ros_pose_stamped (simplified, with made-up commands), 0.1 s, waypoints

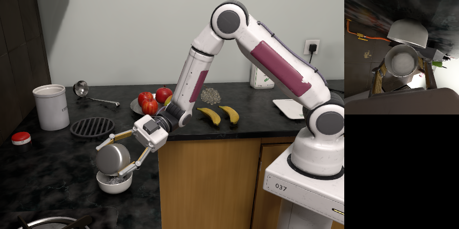R 491 -415 103, 97 -6 -22, -4 89 -46, 87. Camera 942 208 582, -69 -60 -41, -66 75 0
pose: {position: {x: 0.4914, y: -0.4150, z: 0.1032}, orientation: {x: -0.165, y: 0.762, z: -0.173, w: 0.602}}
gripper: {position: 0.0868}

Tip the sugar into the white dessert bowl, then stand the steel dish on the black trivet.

pose: {position: {x: 0.4834, y: -0.4286, z: 0.1132}, orientation: {x: -0.236, y: 0.769, z: -0.202, w: 0.559}}
gripper: {position: 0.0759}
